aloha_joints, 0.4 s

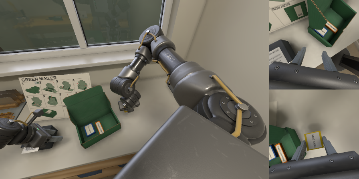R joints 96 34 -128 133 -76 -39 37, 434 -309 890, 36 -19 -91, -45 -89 0, 51. L joints 101 21 -123 104 -36 1 -83, 530 66 931, 10 -39 -91, -97 -25 0, 51. Torso joints 769. Base. Camera 109 -56 1467, 51 -49 -71, -69 -72 0
[1.765, 0.359, -2.149, 1.808, -0.620, 0.021, -1.454, 0.47, 1.676, 0.588, -2.229, 2.325, -1.318, -0.681, 0.645, 0.46, 0.769, 0.000, 0.000, 0.000]

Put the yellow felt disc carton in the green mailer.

[1.764, 0.357, -2.149, 1.807, -0.620, 0.021, -1.452, 0.47, 1.632, 0.351, -2.106, 2.179, -1.304, -0.614, 0.504, 0.44, 0.769, 0.000, 0.000, 0.000]
